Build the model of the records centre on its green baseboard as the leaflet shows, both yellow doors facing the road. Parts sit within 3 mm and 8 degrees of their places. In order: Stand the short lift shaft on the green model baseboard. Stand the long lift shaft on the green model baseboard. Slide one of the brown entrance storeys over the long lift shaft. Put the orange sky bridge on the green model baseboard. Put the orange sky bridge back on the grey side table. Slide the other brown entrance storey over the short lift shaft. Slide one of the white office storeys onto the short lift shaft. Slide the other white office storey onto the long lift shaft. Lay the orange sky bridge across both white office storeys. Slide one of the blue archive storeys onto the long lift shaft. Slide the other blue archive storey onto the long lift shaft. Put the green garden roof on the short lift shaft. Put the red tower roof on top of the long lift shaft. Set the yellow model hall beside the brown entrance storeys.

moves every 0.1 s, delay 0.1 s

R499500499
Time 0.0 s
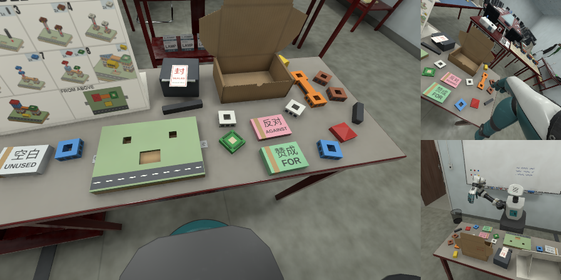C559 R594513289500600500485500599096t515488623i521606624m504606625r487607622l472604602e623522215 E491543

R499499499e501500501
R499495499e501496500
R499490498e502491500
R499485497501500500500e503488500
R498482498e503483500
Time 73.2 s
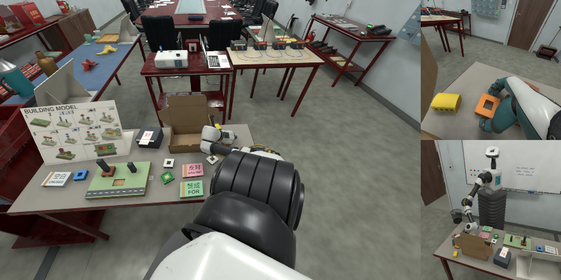C548 R521675413494588547599499514061t515509624i523584625m506585625r490540566l479539560e542609324 E435548

Rt500503500i500499500m499498500
Rt501514498i499494499m499497499r500500498l500500498
Rt502529492i499486497m499490497r500500497
R499501498t503537488i498480496m499484496r500500497l501500497
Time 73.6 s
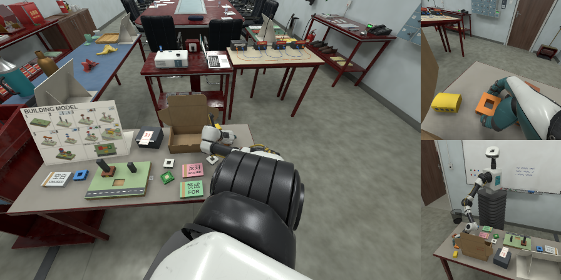C548 R521675413494588547599499514046t515517624i523578625m507579624r490540565l478539559e542609324 E435548

R499495498m499484496r500500497
R500488498t504537488i498476495m499480495r500500497l501501498
R500480500t505535489r500500497l501501498
R499478500t504533490i499478495m500482495r500500497l500500498
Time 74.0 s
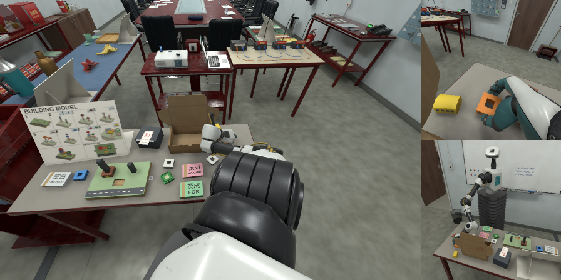C548 R521672412494588547599500514043t514519624i523577625m506578625r490540561l479540556e544607325 E435548

R499482499t504529492i499483497m500486496l500500498
R499488499t502525494i499486497m499489497r500501497l500500498
R500494499499500500500t502521496i498488498m499490498l500501498
Rt502519496i498489498m499491498l500501498
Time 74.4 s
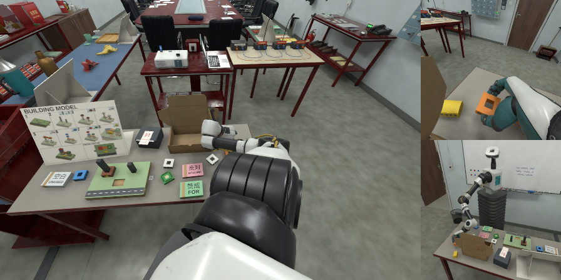C548 R521666412494588547599500514044t515518624i524577625m507577625r490540559l479540553e549601328 E435548

Rt502518496m500492498r500501499
Rt502519496i499488498l500501499
R499499499t502525494i499485497m500489496r500501499
R497496499498497498500t503529493i499484497m499487496r499501499
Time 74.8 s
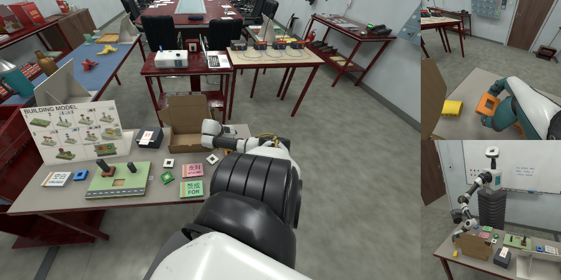C548 R521665412494588546599500514045t515517624i523577625m507577625r490542557l478542551e549600328 E435548

R494492499495494495500t503530492i499483497r499501499
R490486498492491493500r500501499
R487482497491489491500
R485481497490488491500t503529492
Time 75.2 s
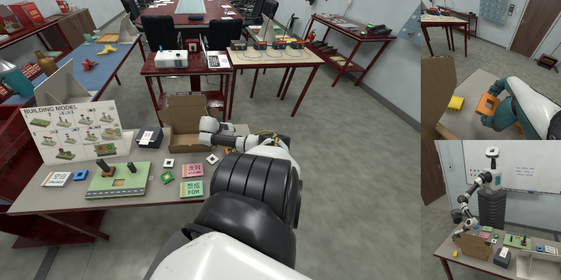C548 R518661412496592539597494524044t515518624i524577625m506577625r490543556l478542551e549598330 E435548

R484482497489487491500
R482482497488487492500t503527493i498484497
R481483496488486493500
R479484496489486495500t502526494i499485497m500489497
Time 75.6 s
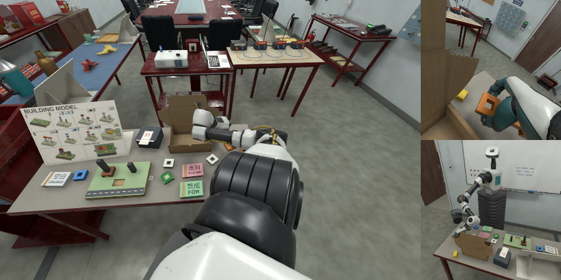C548 R511653410502597523589488543044t515518624i523577625m506577625r490543556l478542551e547596333 E435548

R478486496488485496500t502525494
R477488496488485497500t501525494
R476490496489485499500i498486498
R475492496489485500500
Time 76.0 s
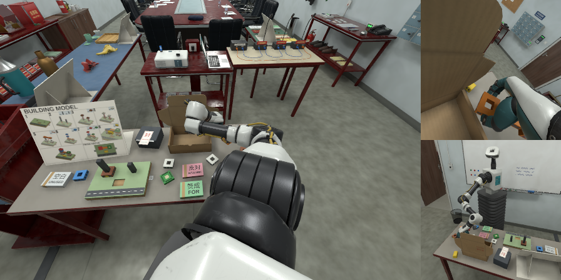C548 R503648408504600509579491561044t515517624i524577625m507577625r490543556l478542551e543595335 E435548

R474493496489485501500
R474494495489484502500t502524495
R474495495490484502500
R474496495490484503500t502523495
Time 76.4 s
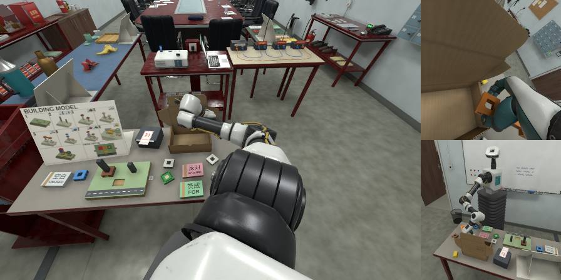C548 R491645406502600491560505580044t515517624i523577625m507577625r490543556l478542551e538596337 E435548

R473497495490484504500m500490497
R474497496492484504500
R473498495492484504500t502525494
R473498495492483505500m499489496
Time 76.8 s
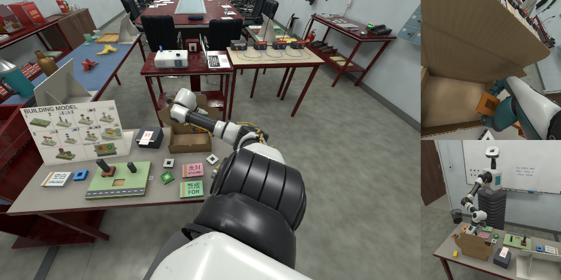C548 R481644404501598480542518589044t515517624i523577625m507577625r490543556l478542551e532598337 E435548

R473498495493483505500
R473499495494483505500
R473499495494483506500t502526494i499485497m500488497
R473499495494483506500t502527493
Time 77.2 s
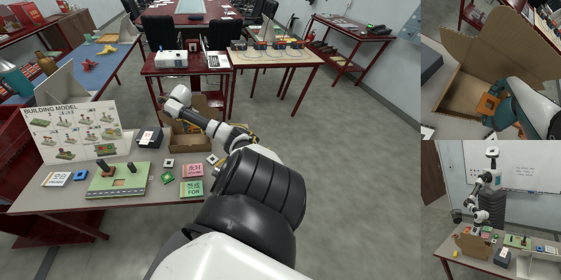C548 R468643401500595468513531594044t515517624i523577625m506577625r490543556l478542551e525600337 E435548

R472499495495483506500
R473499494496483506500m499488496
R473499494497483507500
R472499493497483507500t503526494
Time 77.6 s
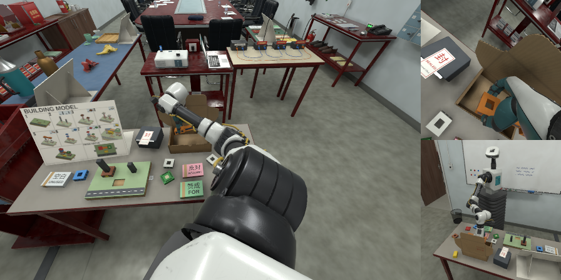C548 R457643399501592461486539591044t514518624i524577625m507577625r490543556l478542551e517602337 E435548

R473499494497483507500
R472500493498483508500
R472500493499483508500
R472500492499483508500t504525495i499486498m500489497
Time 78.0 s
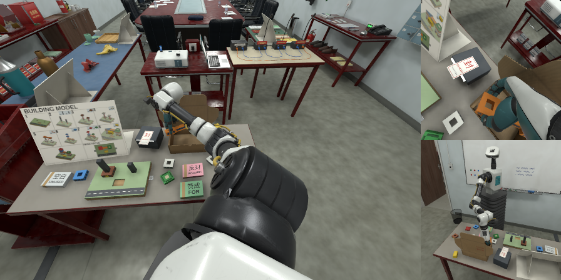C548 R445643396501591458459539582044t514517624i524576625m507577625r490543556l478542551e509602337 E435548

R472499492500483508500
R473499492501483508500
R473500491501483508500
R473500490501483508500t503523495
